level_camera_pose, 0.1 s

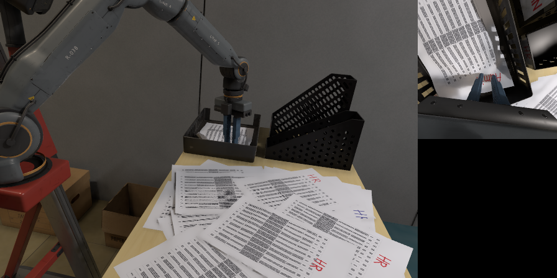R 108 447 982, 5 100 -4, 74 -6 -67, 24. Camera 1225, 3 40 92, 100 -6 0
R527612495505600496574494433024

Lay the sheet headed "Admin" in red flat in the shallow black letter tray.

R527614494505600496574494433024
